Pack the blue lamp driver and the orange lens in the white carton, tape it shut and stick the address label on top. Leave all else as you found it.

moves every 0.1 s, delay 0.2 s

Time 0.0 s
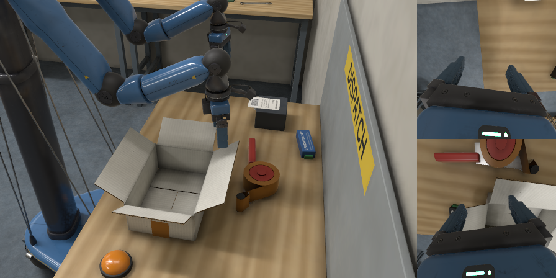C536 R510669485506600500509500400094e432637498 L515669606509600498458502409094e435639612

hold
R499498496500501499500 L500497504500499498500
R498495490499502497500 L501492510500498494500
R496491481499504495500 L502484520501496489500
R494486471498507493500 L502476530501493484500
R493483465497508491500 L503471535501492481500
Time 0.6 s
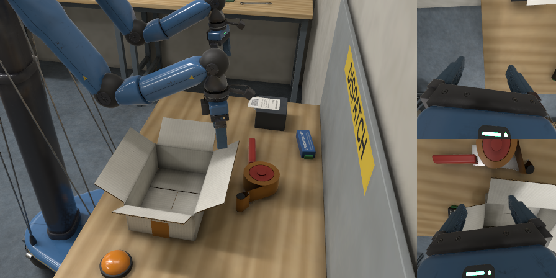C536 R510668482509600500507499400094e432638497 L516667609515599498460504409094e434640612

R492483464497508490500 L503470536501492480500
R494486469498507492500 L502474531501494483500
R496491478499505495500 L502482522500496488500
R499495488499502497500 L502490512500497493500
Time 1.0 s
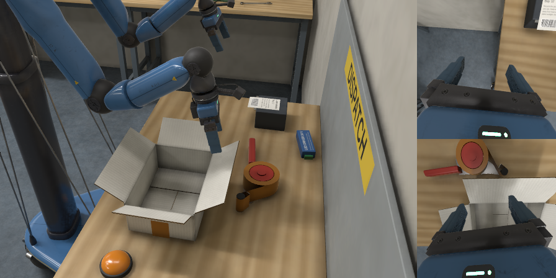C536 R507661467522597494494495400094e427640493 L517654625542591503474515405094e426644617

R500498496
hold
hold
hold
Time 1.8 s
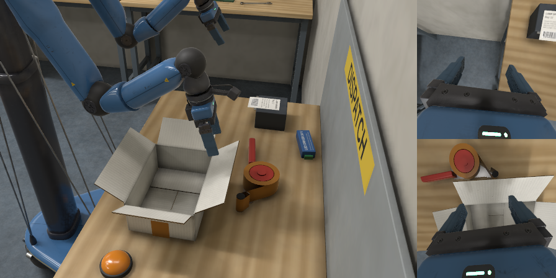C536 R506659462526596492491494401094e425641491 L518651628550586504477517404094e423646618

B514494452
B515492443
B517491436
B519490430
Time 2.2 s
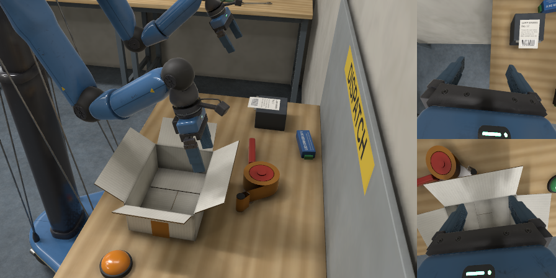C536 R497659442524596489478494403094e421640482 L530651606550586497466517408094e433646610

B520490427
B520490425
B519490426
B519491429
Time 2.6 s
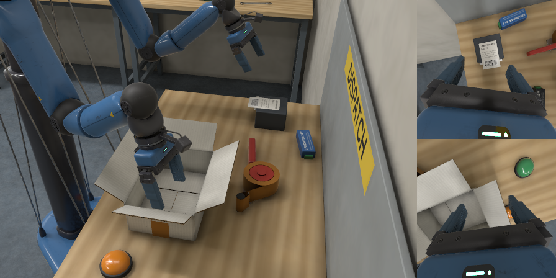C536 R476659411521596484458495410094e411640467 L544651563548586487446517417094e450645589

B518491434
B516492441
B513493450
B511495459
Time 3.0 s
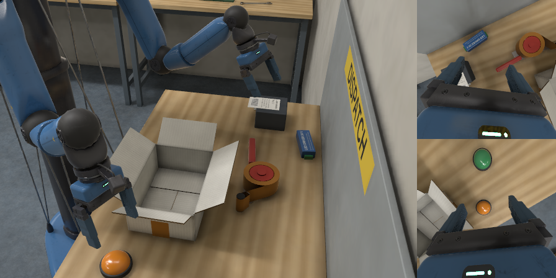C536 R449659385518596480439495421094e398640454 L548651520544587477430517431094e462645565

B508497470
B505498482
hold
hold
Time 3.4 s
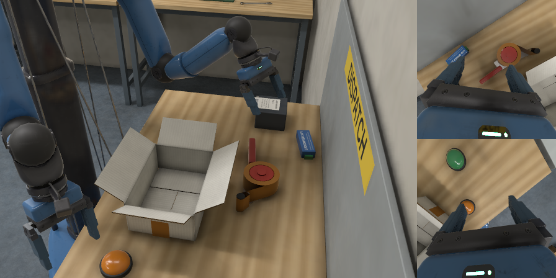C536 R433659374515596478431495428094e388640448 L546651497542587472423518439094e466645549

B500500500
R500502501 L500502501
R500508499e500508500 L500508499e500508500
R499516499e500517499 L500515499e501517499
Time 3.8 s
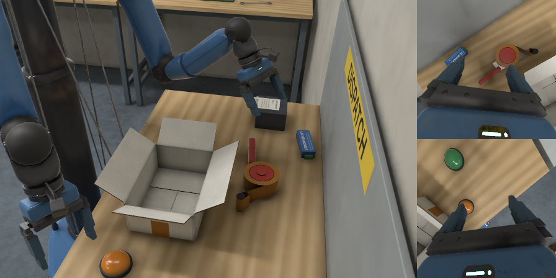C536 R432659375515596478430494428094e387640448 L546651496541586471422517440094e466645548

R500522500e500522500 L500521499e500522500
R500525500e499522501 L500525500e498522501
R500524500e499521501 L500525501e498521501
R500521501e500520500 L500521501e499520500
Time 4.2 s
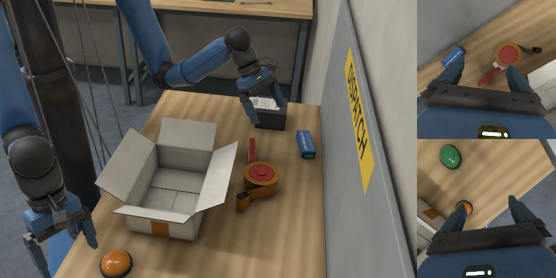C536 R432667374515596478430495428094e387647448 L546659495541586471422517440094e466652548

R500519501e500520500 L499519500e500520500
R499520500e500520500 L499520500e500520500
R499519500e500520500 L500519500e500520500
R500518500e500520499 L500518500e501520499
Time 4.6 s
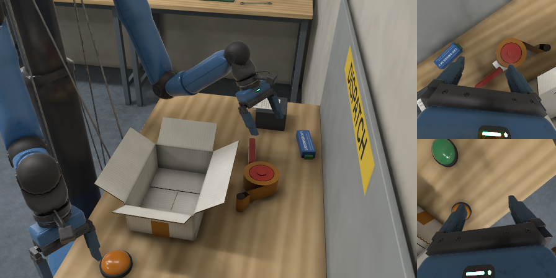C536 R432677374515596478430495428094e387656448 L546669496541586471422517440094e466661548

R500520500e500521500 L500520500e500521500
R500520500e500520500 L500520500e500520500
R500515500e501518498 L500515501e502519499
R500507500e501513498 L500507500e503513498
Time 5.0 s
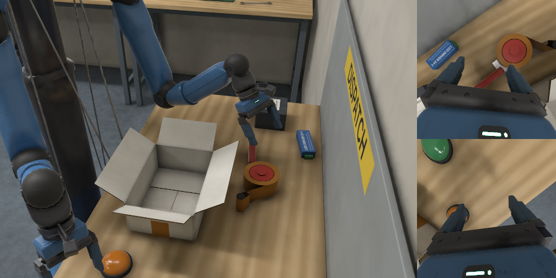C536 R432686374515596478430495428094e387665448 L546678496541586471422517440094e466670548

L500501500
hold
hold
hold
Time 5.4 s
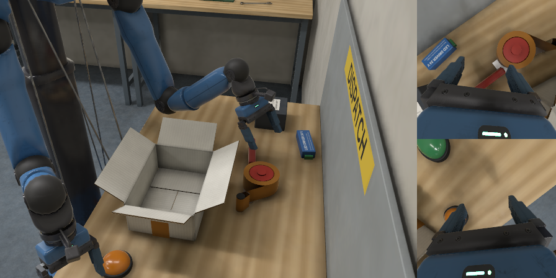C536 R432689374515596478430495428094e387671447 L547681496541586471422517440094e467676548

R500500502500499499500 L500501501500500500470
R502501508499496496500 L505502504501503502500
R504501516497491493500 L511503510501508503500
R506502529495483487500 L519505518501513506500
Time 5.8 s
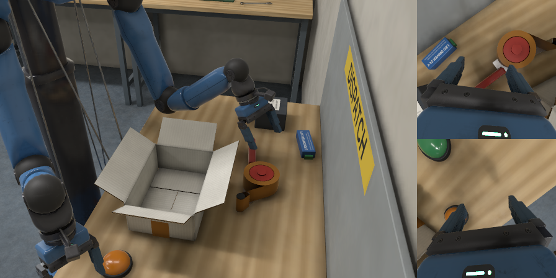C536 R432689375517596478431495428094e387671448 L547681496541587471422517440094e466675548

R509501540493476481500 L525507525500517508500
R510501545492474479500 L530507529498520508500
R509500544492475480500 L532507530495520507500
R507500535494481484500 L532507529492519505500
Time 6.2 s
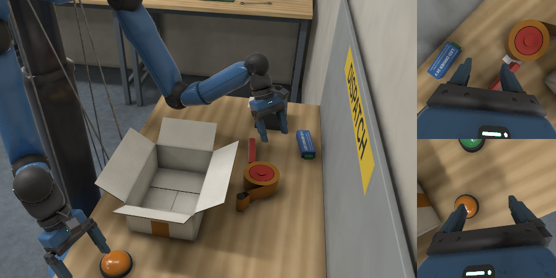C536 R435689389544587478454501411094e379677460 L556684504525590465409509459064e475672550

R505500522497488490500 L532507528490518504500
R503500511499493495500 L533506528488516502500
L532505526486513500500
R500500500500500500500 L529504524486510499500
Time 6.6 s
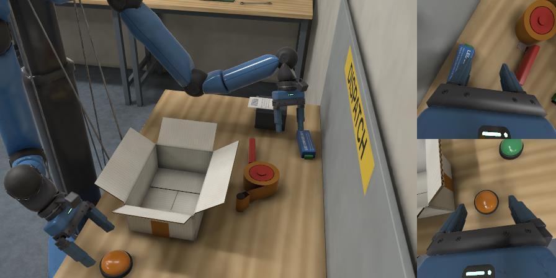C536 R438689402565575486478500402094e370682474 L571687517505586449401498486064e491664557

L525503521487508498500
L517503515491505497500
L510502509494503498500
L505501503
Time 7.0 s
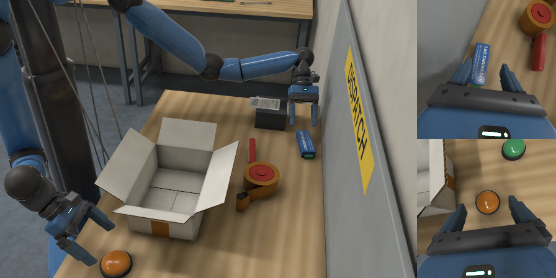C536 R438689403565574486479500402094e369682475 L583688527498573432400499502064e504653566

hold
hold
hold
R502504500 L500504499
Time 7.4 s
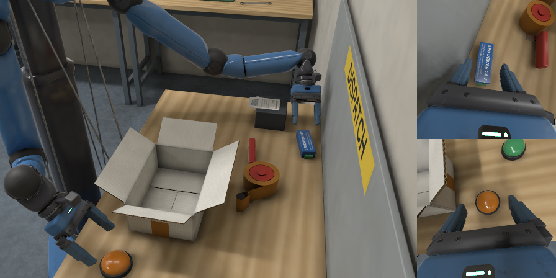C536 R438689402565574486479500402094e369682475 L585689529497571429400500504064e507649569

R504509500 L500509497
R507515499 L501515494
R510520499 L501519493
R510521499 L501520492
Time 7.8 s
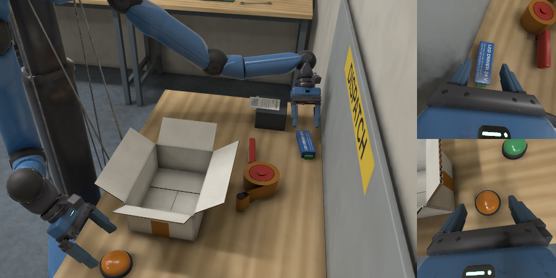C536 R440692402565574486479500402094e369682475 L585692528497571429400500504064e507649568

R509520498 L500519492
R507517499 L500516493500500499500
R506514499 L500513494
R504510499 L500509495
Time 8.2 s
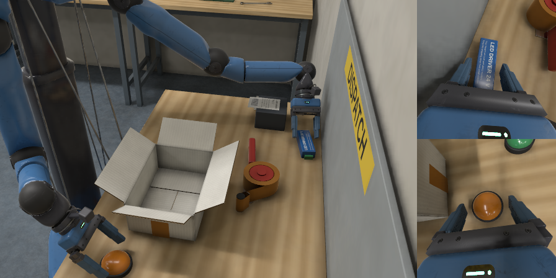C536 R444701401565574486479500402094e369682476 L585700524497571429400500504064e507648567

R502506500 L500506497
R501503500
hold
hold
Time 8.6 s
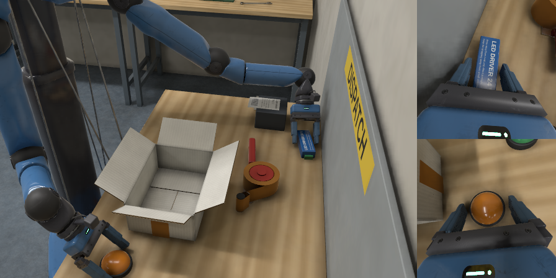C536 R446705401565574486479500402094e369682477 L585704522498571429400501504064e508647565

hold
R500500500500500500497 L500500500500500500497
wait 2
R500499500500500500497
L499500500500500500497
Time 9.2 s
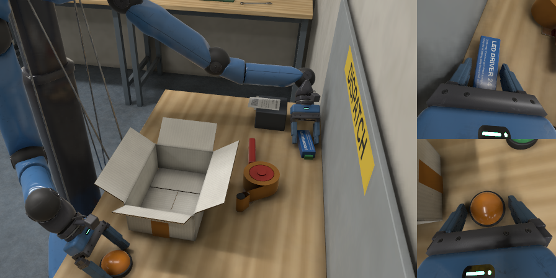C536 R446705401565574486479500402091e369682477 L585704522498571429400501504064e508647565

R499500500499500500497
L500500500500500500497
R500500501500500500497
L500499500500500500497
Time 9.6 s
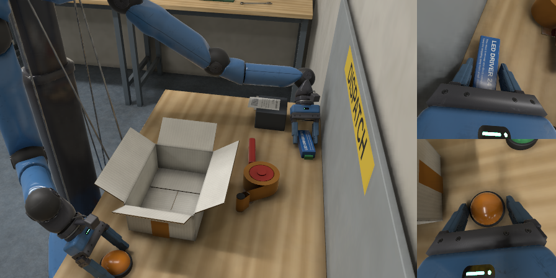C536 R446705401565574486479500402085e369682477 L585704522498571429400501504058e508648565

R500499500500500500497
L500500500500500500497
R500500500500500500497
R500500500 L500500501500500500497
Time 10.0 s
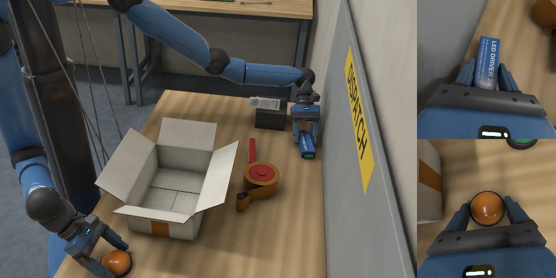C536 R446705401565574486479500402079e369682477 L585704522498571429400501504052e508647565

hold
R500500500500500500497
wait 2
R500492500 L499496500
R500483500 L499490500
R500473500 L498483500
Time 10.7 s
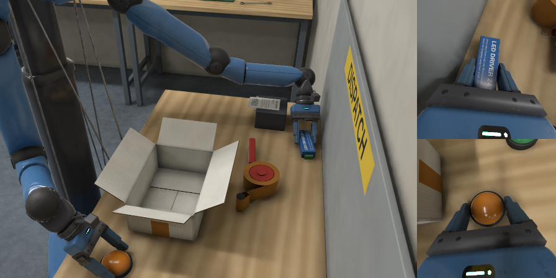C536 R446705401565574486479500402078e369682477 L585704522498571429400501504049e508647565

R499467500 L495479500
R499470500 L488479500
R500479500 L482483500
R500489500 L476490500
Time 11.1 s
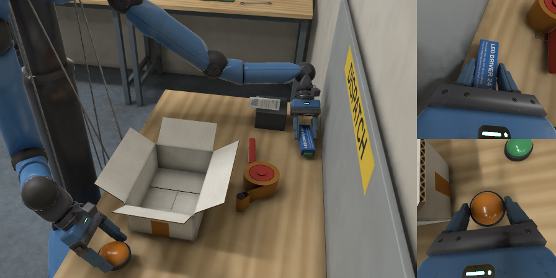C536 R446695401565574486479499402078e371682474 L584698522498571430400501504050e506650566

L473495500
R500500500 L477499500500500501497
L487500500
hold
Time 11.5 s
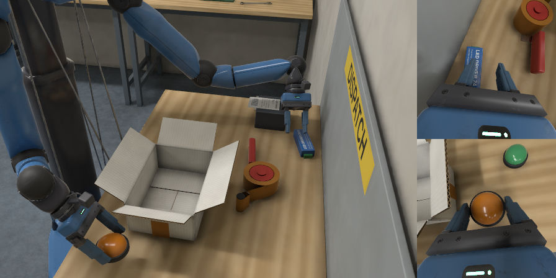C536 R446689401565574486479499402078e372681472 L575693523498571430400501504047e496660566

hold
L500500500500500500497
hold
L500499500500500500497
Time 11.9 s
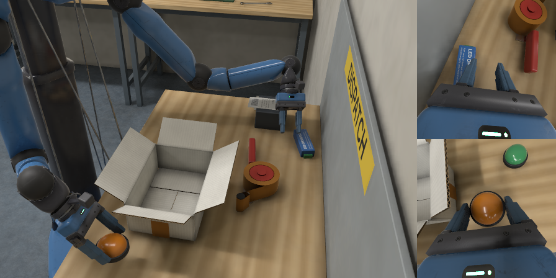C536 R446689401565574486479500402078e372681472 L571693522498571430400500504044e493663566

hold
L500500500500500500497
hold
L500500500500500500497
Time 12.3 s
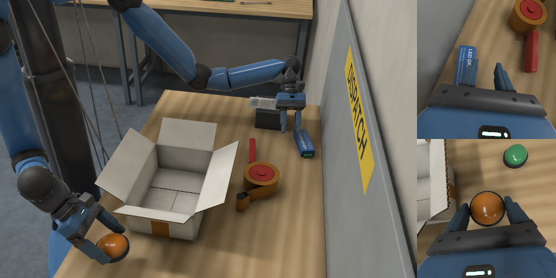C536 R446689401565574486479500402078e372681472 L571693522498571430400500503038e493663566

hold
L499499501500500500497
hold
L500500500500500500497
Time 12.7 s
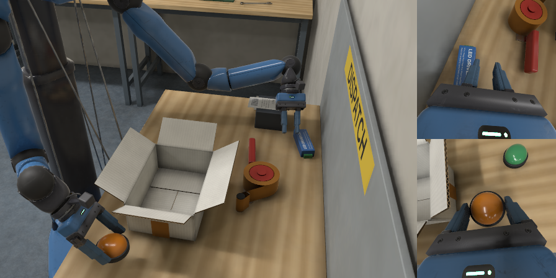C536 R446689401565574486479500402078e372681472 L571693522498571430400500503032e493663566

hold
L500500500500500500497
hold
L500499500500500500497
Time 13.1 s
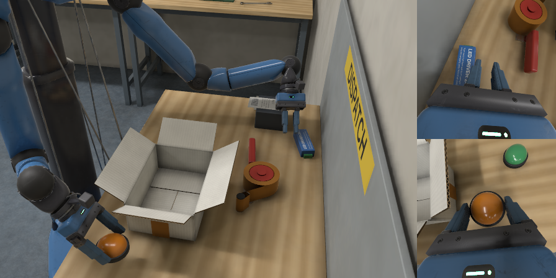C536 R446689401565574486479500402078e372681472 L571693522498571430400500503026e493663566

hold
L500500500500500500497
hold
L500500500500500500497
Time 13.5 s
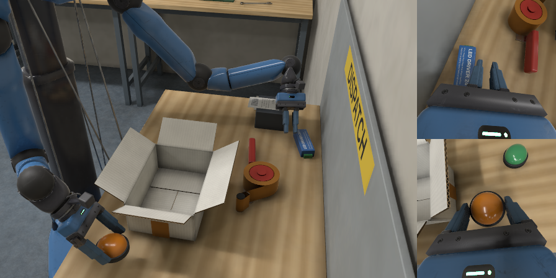C536 R446689401565574486479500402078e372681472 L571693522498571430400500503020e493662566

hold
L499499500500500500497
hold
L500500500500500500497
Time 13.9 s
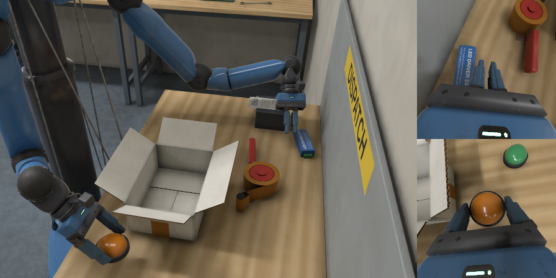C536 R446689401565574486479500402078e372681472 L571693522498571430400500503014e493662566

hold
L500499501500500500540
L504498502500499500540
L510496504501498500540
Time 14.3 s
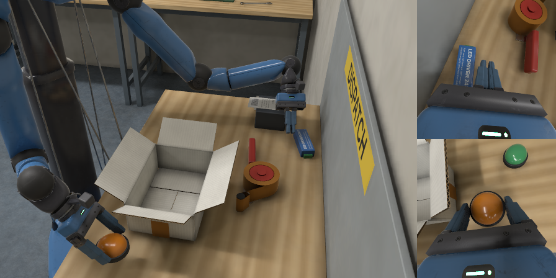C536 R446689401565574486479500402078e372681472 L571693522498571430400500503005e493663566

L518493508503497500540
L525490511504496500540
L524490511504496500540
L518493508503497500527
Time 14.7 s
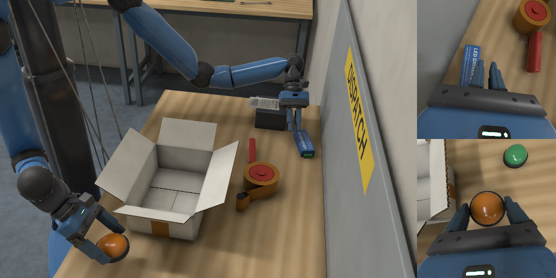C536 R446689401565574486479500402078e372681472 L576691524499573431400500501022e497660566

L510496504
hold
hold
hold
